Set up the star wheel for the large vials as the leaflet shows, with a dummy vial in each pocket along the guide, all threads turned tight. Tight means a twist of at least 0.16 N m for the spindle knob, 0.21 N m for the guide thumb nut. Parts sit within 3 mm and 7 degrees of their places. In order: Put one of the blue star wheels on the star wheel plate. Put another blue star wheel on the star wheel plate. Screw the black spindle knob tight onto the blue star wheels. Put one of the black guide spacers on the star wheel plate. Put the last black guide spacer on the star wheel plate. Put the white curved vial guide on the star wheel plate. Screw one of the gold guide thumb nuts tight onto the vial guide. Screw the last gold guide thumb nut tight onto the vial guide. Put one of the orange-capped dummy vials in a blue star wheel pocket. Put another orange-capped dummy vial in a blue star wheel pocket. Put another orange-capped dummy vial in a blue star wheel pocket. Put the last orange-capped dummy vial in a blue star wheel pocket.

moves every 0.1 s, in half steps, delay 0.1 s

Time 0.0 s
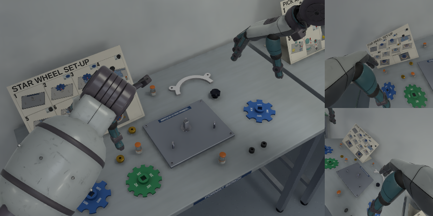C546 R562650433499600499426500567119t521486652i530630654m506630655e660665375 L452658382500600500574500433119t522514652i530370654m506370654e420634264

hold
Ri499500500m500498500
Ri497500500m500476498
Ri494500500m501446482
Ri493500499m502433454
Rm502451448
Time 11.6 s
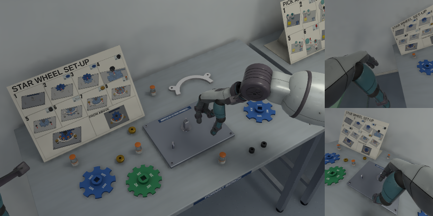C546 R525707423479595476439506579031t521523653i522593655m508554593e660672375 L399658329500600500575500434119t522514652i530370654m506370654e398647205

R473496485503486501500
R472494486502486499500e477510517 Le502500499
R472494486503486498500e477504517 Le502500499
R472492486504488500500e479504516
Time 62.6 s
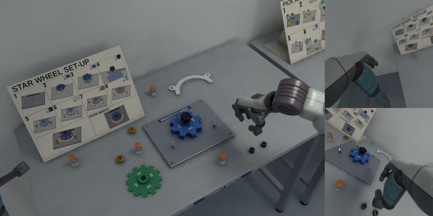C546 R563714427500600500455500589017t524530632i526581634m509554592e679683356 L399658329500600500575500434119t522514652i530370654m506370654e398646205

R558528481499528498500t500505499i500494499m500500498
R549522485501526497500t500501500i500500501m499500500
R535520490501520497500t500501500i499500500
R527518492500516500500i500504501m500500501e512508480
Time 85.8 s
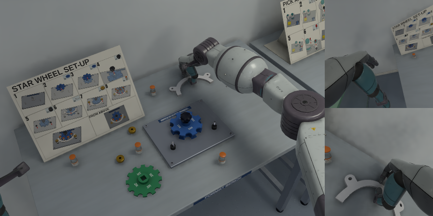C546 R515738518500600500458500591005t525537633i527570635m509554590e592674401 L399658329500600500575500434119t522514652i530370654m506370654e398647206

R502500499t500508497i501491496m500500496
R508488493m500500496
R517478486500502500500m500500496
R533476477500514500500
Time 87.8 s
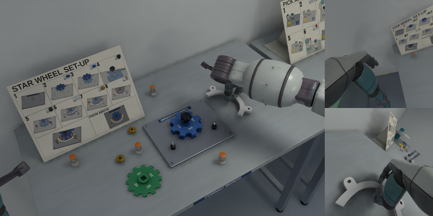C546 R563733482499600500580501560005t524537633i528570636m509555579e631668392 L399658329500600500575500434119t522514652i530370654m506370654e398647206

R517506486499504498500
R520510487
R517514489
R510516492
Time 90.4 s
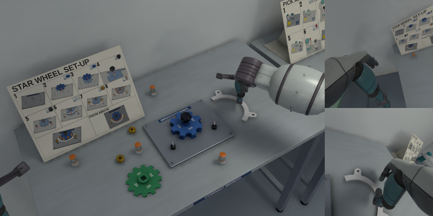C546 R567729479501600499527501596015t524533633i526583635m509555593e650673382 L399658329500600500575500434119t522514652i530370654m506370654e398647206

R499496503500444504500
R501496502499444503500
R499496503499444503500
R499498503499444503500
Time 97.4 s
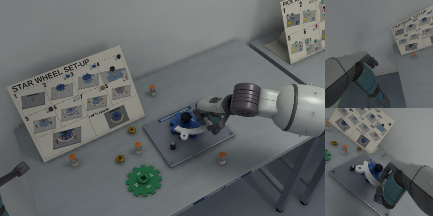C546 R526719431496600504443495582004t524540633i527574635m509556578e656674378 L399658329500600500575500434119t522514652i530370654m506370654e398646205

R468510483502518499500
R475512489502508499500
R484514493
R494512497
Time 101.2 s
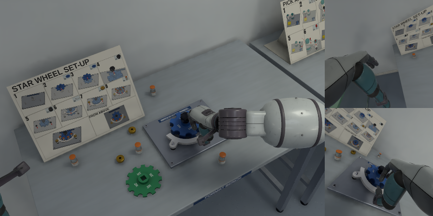C546 R519720426492599514460484590013t524534633i526582635m509554584e651673382 L399658329500600500575500434119t522514652i530370654m506370654e398646205

R500444500m499501507
R500462500
R500478500
R500490500m500500501
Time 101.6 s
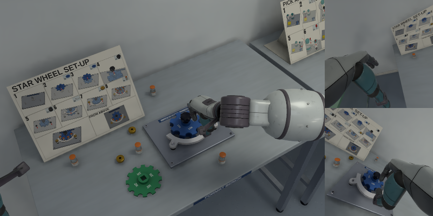C546 R519709426492599514460484590014t524534633i526583635m508554592e650671382 L399658329500600500575500434119t522514652i530370654m506370654e398646205

hold
hold
R500500500
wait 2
Rt500499502i499502503
Rt500492510i497511512
Rt501476519i496528518
Rt500463518i497539514
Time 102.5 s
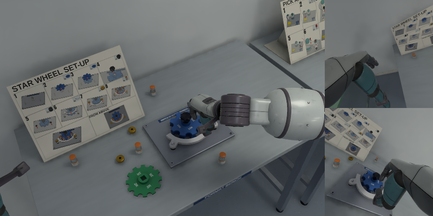C546 R519709426492599514460484590018t524532636i525586640m508554593e650671382 L399658329500600500575500434119t522514652i530370654m506370654e398646205

Rt498463509i499532505
Rt497475500i500515499
Ri500506498
Ri500503499
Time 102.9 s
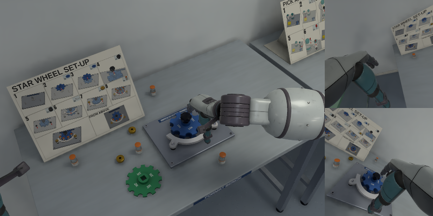C546 R519709426492599514460484590080t523490653i522627654m508554593e650671382 L399658329500600500575500434119t522514652i530370654m506370654e398646205

hold
hold
hold
R489498504499504498500t500509501i500490502e484486509 Le501500502
R474496507496508497500t500512501i500486502
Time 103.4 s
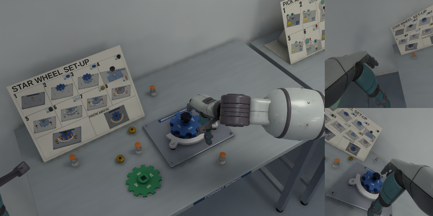C546 R519709426492599514460484590085t522487652i521629653m508554593e650671382 L400658329500600500575500434119t522514652i530370654m506370654e398646205

R452494513494514497500t499514501i500485501
R439498518491518496500t499511500i500488500
R428496522491522496500t500511500i500490500
R421496523490524494500t500511500i500490500e393462541
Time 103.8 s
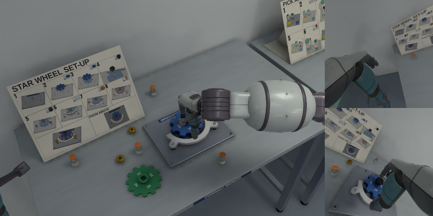C546 R509708429496600509470491595059t521503653i522611654m508554593e638666389 L399658329500600500575500434119t522514652i530370654m506370654e398646205

R419498522488524495500t500512500i500489500e385462536
R420500524489524497500t500512500i500489500e390470529
R421506523495524498500t500511500i500489500e394476522
R422510520497524499500t500510500i501489500
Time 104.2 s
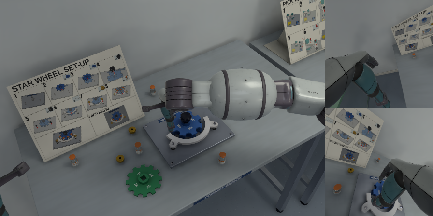C546 R491708434500600500488500599038t521517653i522597655m508554593e614659397 L399658329500600500575500434119t522514652i530370654m506370654e398646205

R424514519500524500500t500509500i500495500
R427520520502524499500t500502500i500496500
R428526519502524499500t500502500e406496504
R436526517503524501500t500499500i500499500e413496500
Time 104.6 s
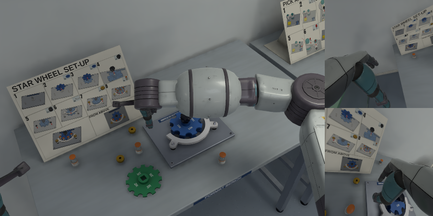C546 R475712439500600499507501600026t521525653i522590655m508554593e592657400 L399658329500600500575500434119t522514652i530370654m506370654e398646205

R450524514503520501500t501505499i501494499m500500499
R465520510503514501500t500502500i500499500m500500501
R473520508503508501500t500503500i500497500m501500500
R476524506t500507499i501493499m500500497
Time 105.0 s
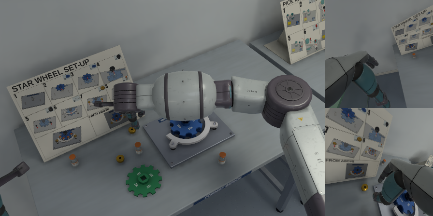C546 R465717441500600499520501598022t522528653i523587654m508554593e576657400 L399658329500600500575500434119t522514652i530370654m506370654e398646205

R483522502500500500500t500499500i499500500m500501500
R492514502t500498500i500503500m500500501
R498506501m500500502
hold
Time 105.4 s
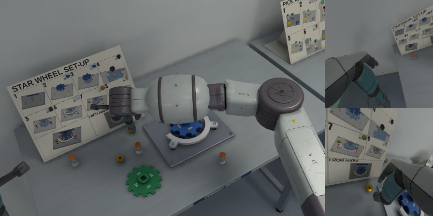C546 R461721442500600499521501598022t522528653i523587654m509554592e571659399 L399658329500600500575500434119t522514652i530370654m506370654e398646205

hold
hold
hold
R493510504500506500500
R487522505500512500500
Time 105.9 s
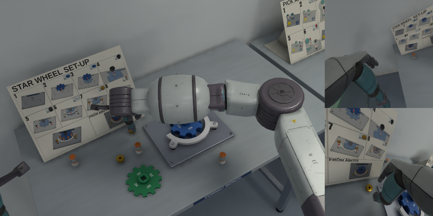C546 R462721442500600500521501598023t522528653i523588654m509554593e571659399 L399658329500600500575500434119t522514652i530370654m506370654e398646205

R480530504500516500500
R481530506500518500500e460508494
R486530503e470506496
R494528501502504499500
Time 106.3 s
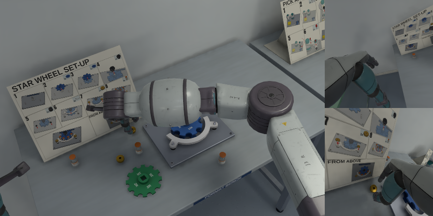C546 R458727443500600499532501595023t522528653i523588654m509554593e564661399 L399658329500600500575500434119t522514652i530370654m506370654e398646205

R500524500
R500516500t500501500
R500508500t500504500i500497500
R500504500
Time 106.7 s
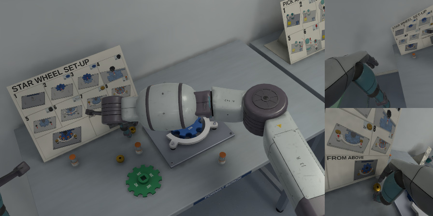C546 R457732444500600500533500594023t522528653i523588654m509554593e562663399 L400658329500600500575500434119t522514652i530370654m506370654e398646205

R500502500t500504500
R500502500t500503500i500497500
R500502500i500497501
Rt500502500i500497500
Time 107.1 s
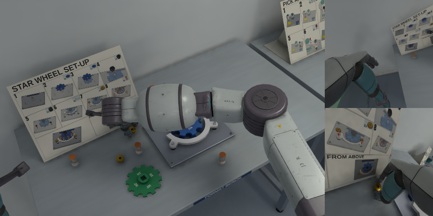C546 R457732443500600500533500594016t522533653i523584654m509554593e562664399 L399658329500600500575500434119t522514652i530370654m506370654e398646205

Rt499503500i500496500
Ri501494500
Rt500499500
Rt500501500i500498499
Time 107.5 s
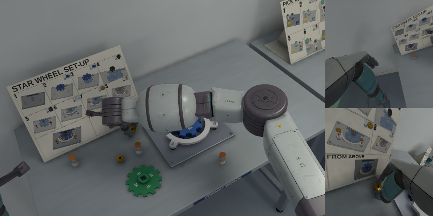C546 R457732444500600500533500594013t521534653i523581655m509554593e562664399 L399658329500600500575500434119t522514652i530370654m506370654e398646205

Rt501508498i501493497m500500497
Rt502515496i502489496m500499496
Rt502515496i502488496
Rm500500496
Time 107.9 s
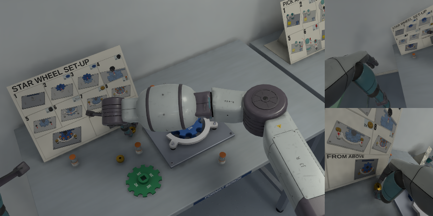C546 R457733443500600500533500594010t521535652i524579654m509554590e562664399 L399658329500600500575500434119t522514652i530370654m506370654e398646205

R500496500i501488497m500500496
R503482501m500500496
R509466500m500500496
R527450499500496500500
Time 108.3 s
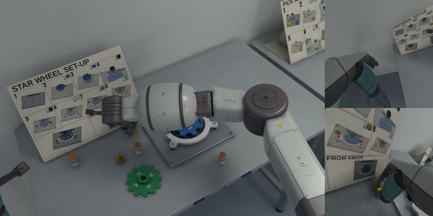C546 R458730444500600500533500594010t521536652i523579654m509554585e562663399 L399658329500600500575500434119t522514652i530370654m506370654e398646205

R546440500500490500500t502513497m500500496e560470506
R556444501498480501500e580472508
R562454500498470501500m500501497e594482505
R573460501500466500500e607490503
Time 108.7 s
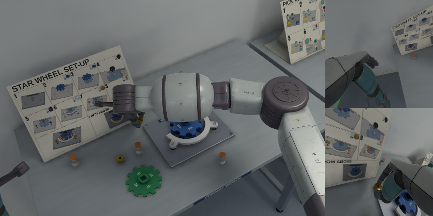C546 R467718443500600500522500597010t521536652i523579654m509554581e574658400 L400658329500600500575500433119t522514652i530370654m506370654e398646205

R582456500500466500500e615494498
R589456499498466501500e621502492
R592462497498466501500e620506486
R593474499497466499500e617512481
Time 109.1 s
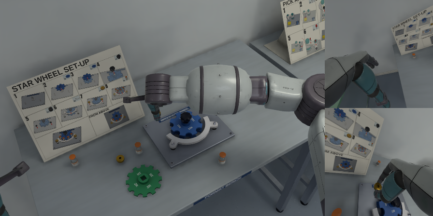C546 R485709443500600500496500600010t521536652i523579654m509555579e599657399 L399658329500600500575500434119t522514652i530370654m506370654e398646205

R591482500497466499500
R590490501498466501500
R591500500498464501500
R591508500498464501500
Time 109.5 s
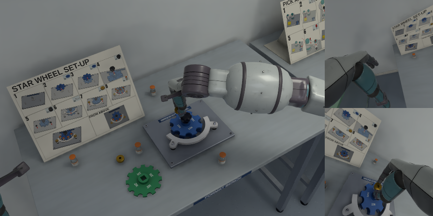C546 R505706443500600500470500595010t521536652i523579654m509555579e624661394 L399658329500600500575500434119t522514652i530370654m506370654e398646205

R589512499498466501500
R582518500497466499500
R575520500497466499500
R557518500498470501500
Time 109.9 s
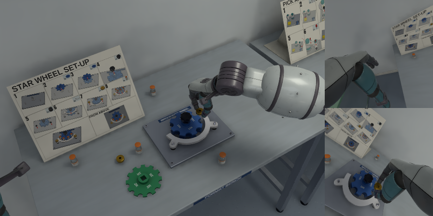C546 R524709443500600500446500584010t521536652i523579654m509555579e645669385 L400658329500600500575500434119t522514652i530370654m506370654e398646205

R541516500498476501500
R534524499
R532532500
R522530502
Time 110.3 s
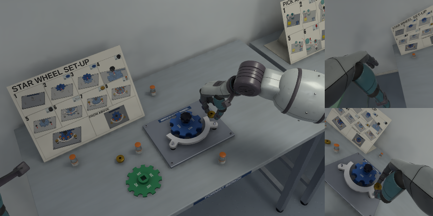C546 R534713443500600500435500576010t521536652i523579654m509555579e656673378 L399658329500600500575500434119t522514652i530370654m506370654e398646205

R512522500
R502514499
R500508500
R500504500500498500500
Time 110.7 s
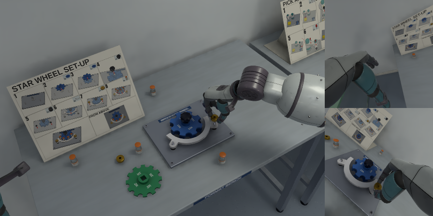C546 R536718443500600499435500576010t521536652i523579654m509555579e658674376 L400658329500600500575500434119t522514652i530370654m506370654e398646205

hold
R500500500500500500500
hold
Rt503513497m500501499
hold
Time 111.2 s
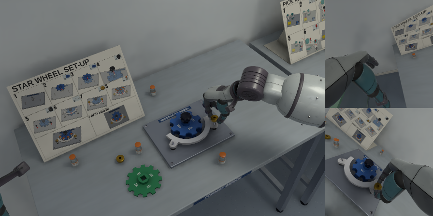C546 R536718443500600499435500576010t521536652i523579654m509555579e658674376 L399658329500600500575500434119t522514652i530370654m506370654e398646205

R500498500
hold
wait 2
R502502499
R503504498
